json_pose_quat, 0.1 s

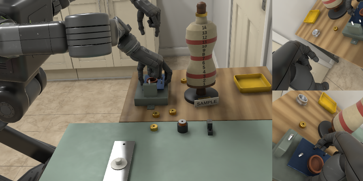R 480 -8 45, 2 0 -100, 100 -2 2, 66, tips 15 6 125, 23 87 125, 7 87 125, -9 40 63, -21 39 57. L 456 243 139, 0 0 -100, -86 51 0, 34, tips 15 -13 124, 15 -80 126, 7 -44 74, -10 -40 66, -22 -39 59. Base. Camera 560 -923 518, -14 87 -48, 99 10 -10
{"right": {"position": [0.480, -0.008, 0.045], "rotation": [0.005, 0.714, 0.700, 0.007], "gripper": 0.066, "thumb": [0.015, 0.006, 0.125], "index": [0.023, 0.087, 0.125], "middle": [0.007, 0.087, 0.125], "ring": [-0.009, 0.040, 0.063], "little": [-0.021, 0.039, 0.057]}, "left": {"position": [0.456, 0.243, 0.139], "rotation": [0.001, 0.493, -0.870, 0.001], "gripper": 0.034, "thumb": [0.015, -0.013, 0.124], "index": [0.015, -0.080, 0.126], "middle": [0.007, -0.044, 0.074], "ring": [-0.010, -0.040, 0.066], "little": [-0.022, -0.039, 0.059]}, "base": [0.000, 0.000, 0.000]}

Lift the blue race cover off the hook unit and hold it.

{"right": {"position": [0.481, -0.008, 0.051], "rotation": [0.009, 0.714, 0.700, 0.006], "gripper": 0.051, "thumb": [0.016, 0.030, 0.122], "index": [0.023, 0.074, 0.124], "middle": [0.006, 0.074, 0.123], "ring": [-0.009, 0.040, 0.061], "little": [-0.020, 0.040, 0.055]}, "left": {"index": [0.015, -0.080, 0.125], "ring": [-0.010, -0.040, 0.065], "little": [-0.021, -0.039, 0.059]}}
